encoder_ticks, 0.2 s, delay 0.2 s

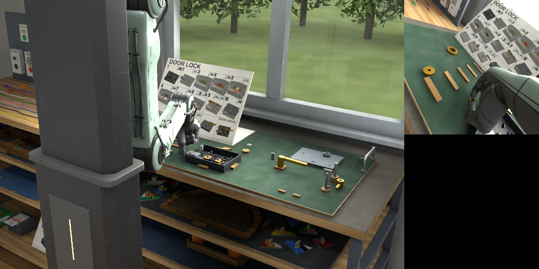R joints -19 -5 106 3 -64 -4, 516 178 24, 1 0 -100, 92 39 1, 1, tips 23 40 128, 25 69 130, 8 53 80, -13 49 72. Torso joints 767. Base. Camera -799 -758 735, 78 51 -37, 55 -83 1
1834,1996,3252,2077,1320,1999,1,23,40,128,25,69,130,8,53,80,-13,49,72,767,0,0,2048

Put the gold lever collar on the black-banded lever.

1834,1998,3263,2077,1306,2000,0,23,49,124,26,59,125,8,53,77,-13,50,69,767,0,0,2048
